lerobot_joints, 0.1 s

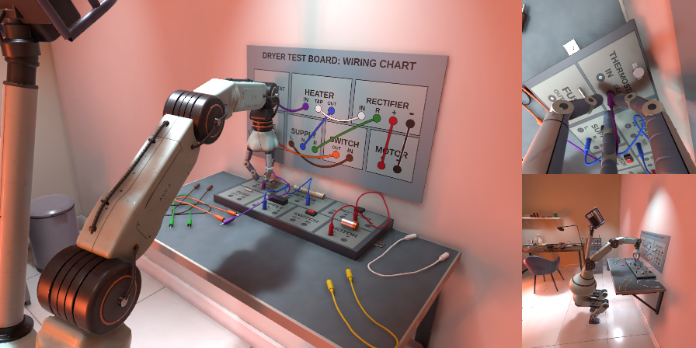R joints -17 33 50 -5 83 73, 613 166 71, 1 -1 -100, 56 -83 1, 21, tips 0 -19 147, 16 9 147, -16 9 147. Torso joints 19. Base. Camera -222 -545 505, 71 61 -36, 66 -76 1
{"j1.pos": -17.0, "j2.pos": 33.5, "j3.pos": 50.2, "j4.pos": -4.9, "j5.pos": 82.8, "j6.pos": 73.1, "grip.pos": 15, "thumb_x.pos": 0.0, "thumb_y.pos": -18.7, "thumb_z.pos": 146.7, "index_x.pos": 15.8, "index_y.pos": 9.1, "index_z.pos": 146.7, "middle_x.pos": -16.1, "middle_y.pos": 9.4, "middle_z.pos": 146.7, "t1.pos": 19.2, "forward.pos": 0.0, "left.pos": 0.0, "turn_left.pos": 0.0}

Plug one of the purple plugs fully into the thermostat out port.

{"j1.pos": -16.8, "j2.pos": 33.6, "j3.pos": 49.9, "j4.pos": -4.3, "j5.pos": 83.0, "j6.pos": 73.0, "grip.pos": 15, "thumb_x.pos": 0.0, "thumb_y.pos": -18.8, "thumb_z.pos": 147.0, "index_x.pos": 16.0, "index_y.pos": 9.1, "index_z.pos": 146.6, "middle_x.pos": -16.0, "middle_y.pos": 10.2, "middle_z.pos": 146.7, "t1.pos": 19.2, "forward.pos": 0.0, "left.pos": 0.0, "turn_left.pos": 0.0}
